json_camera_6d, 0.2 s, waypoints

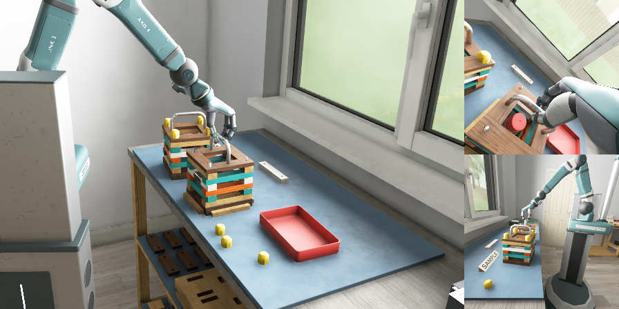R -36 -47 1418, -2 93 37, 90 -14 41, 6, tips 15 37 125, 24 57 125, 7 57 126. Base. Camera 714, 3 -92 -38
{"arm": {"position": [-0.036, -0.047, 1.418], "rotation": [-0.429, -0.344, 0.835, 0.903, -0.141, 0.405], "gripper": 0.006, "thumb": [0.015, 0.037, 0.125], "index": [0.024, 0.057, 0.125], "middle": [0.007, 0.057, 0.126]}, "base": [0.000, 0.000, 0.000]}

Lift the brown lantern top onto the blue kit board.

{"arm": {"position": [-0.035, -0.061, 1.412], "rotation": [-0.429, -0.344, 0.835, 0.903, -0.141, 0.405], "gripper": 0.005, "thumb": [0.015, 0.037, 0.125], "index": [0.023, 0.057, 0.125], "middle": [0.006, 0.057, 0.126]}, "base": [0.000, 0.000, 0.000]}
